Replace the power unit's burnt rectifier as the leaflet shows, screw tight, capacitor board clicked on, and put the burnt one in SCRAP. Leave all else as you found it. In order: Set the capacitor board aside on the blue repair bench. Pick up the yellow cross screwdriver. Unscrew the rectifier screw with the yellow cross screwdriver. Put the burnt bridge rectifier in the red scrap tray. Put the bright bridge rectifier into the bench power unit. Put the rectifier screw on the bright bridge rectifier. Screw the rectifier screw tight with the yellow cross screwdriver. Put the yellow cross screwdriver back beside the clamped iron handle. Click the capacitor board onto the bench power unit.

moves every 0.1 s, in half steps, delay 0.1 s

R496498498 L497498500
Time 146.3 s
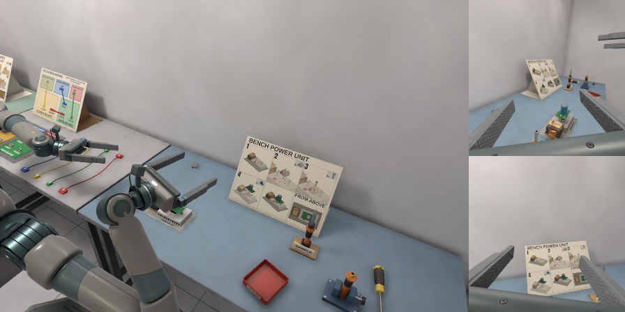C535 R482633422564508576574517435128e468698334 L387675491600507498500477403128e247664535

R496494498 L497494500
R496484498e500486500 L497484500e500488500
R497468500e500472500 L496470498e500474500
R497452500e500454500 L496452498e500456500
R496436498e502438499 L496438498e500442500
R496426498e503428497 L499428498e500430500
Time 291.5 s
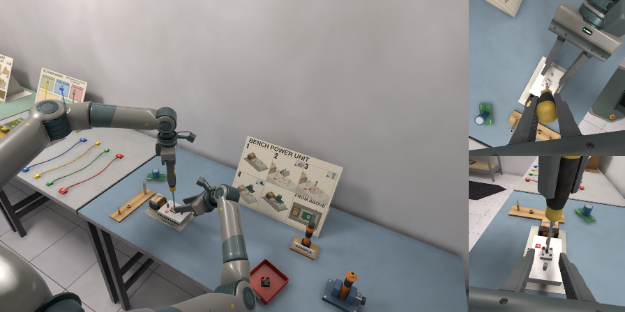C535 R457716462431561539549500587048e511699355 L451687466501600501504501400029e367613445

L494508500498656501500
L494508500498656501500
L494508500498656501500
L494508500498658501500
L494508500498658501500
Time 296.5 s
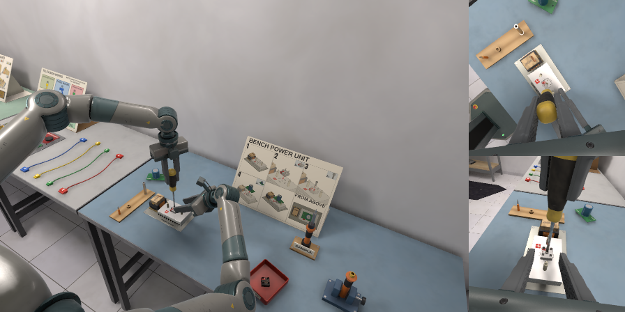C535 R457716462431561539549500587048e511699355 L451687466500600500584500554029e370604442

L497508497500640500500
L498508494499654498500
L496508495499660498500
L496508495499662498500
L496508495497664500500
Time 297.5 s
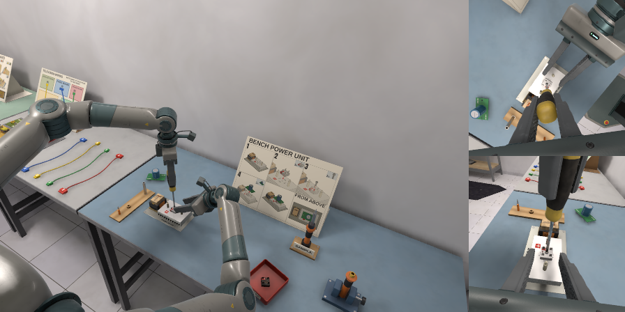C535 R457716462431561539549500587048e511699355 L451687466501600501503501400029e367612445

L493508498497658503500
L493508498497658503500
L494508500497658503500
L494508500498656501500
L494508500500656503500e510524502
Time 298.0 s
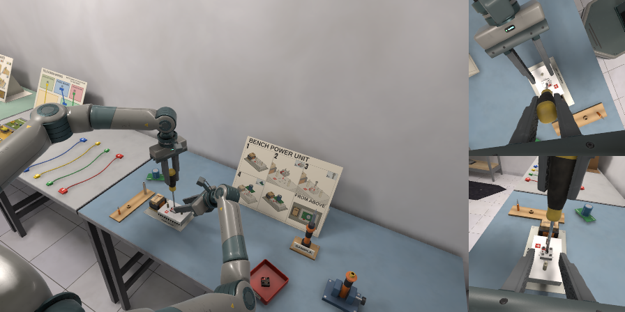C535 R457716462431561539549500587048e511699355 L451687466501600500415501448029e367617446

L494508500500656503500e508518501
L494508500500656503500
L496508501500656503500
L496508501500656503500
L496506501501656502500
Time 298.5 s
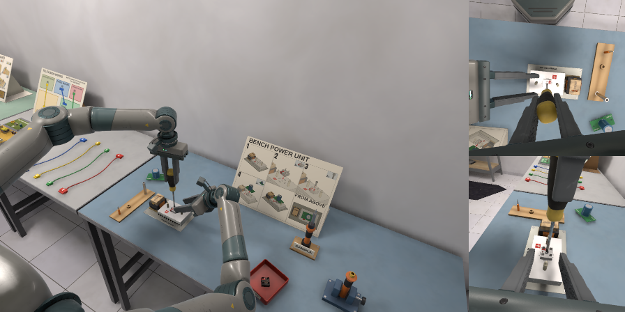C535 R457716462431561539549500587048e511699355 L451687466500600500407500537029e367619446

L497502500501636502500
L496496498501592502500
L496490498501542502500
L496486498501500502500
L496484498500458500500
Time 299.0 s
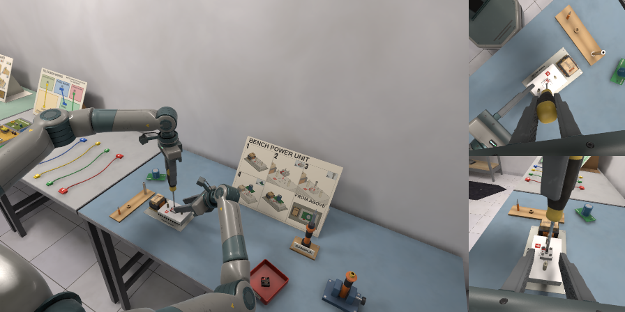C535 R457716463431561539549500587048e511699355 L451686466500600500451500587029e367620447

L496486498501412502500
L497492497500376500500e507486496
L497496497500354500500e507486496
L497498497500344500500
L496498495500340500500
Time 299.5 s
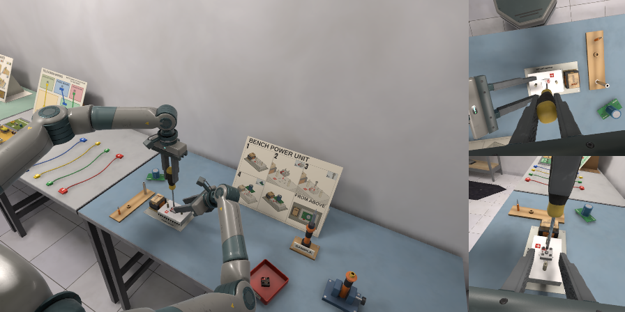C535 R457716463431561539549500587048e512699355 L450685466499600500404499529029e367617446

L497496497500340500500
L499496496502340499500
L499498496502340499500e505486496
L499498496502338499500
L499498496499338498500
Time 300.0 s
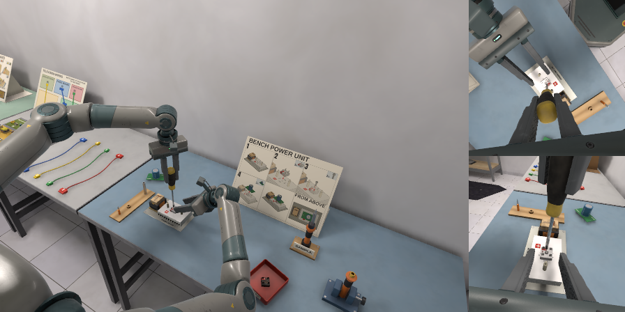C535 R457716463431561539549500587048e511699355 L450685466500600500429500430029e367614446

L500496497499338498500
L500496497500340500500e509480492
L500498497500340500500
L500498497500340500500
L499498498500338500500
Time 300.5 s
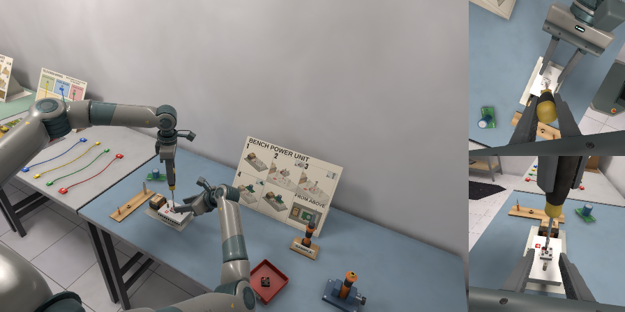C535 R457716463431561539549500587048e512699355 L451685466500600499528499404029e368610445

L500498500500338500500
L500498500500338500500
L500496500501338502500e514476488
L500496500501340502500
L497496500501340502500
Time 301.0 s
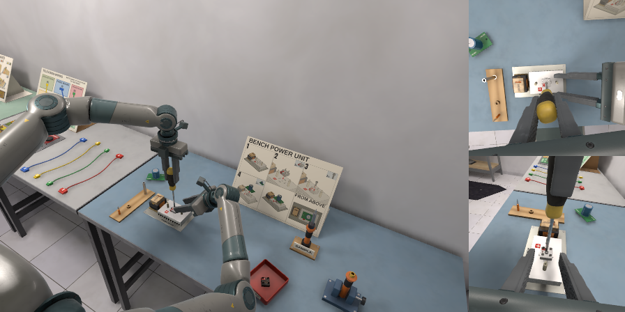C535 R457716463431561539549500587048e512699355 L451685466500600500598500480029e369606443

L497496500500340500500
L497496500502360499500
L497498500500404500500
hold
L497498497
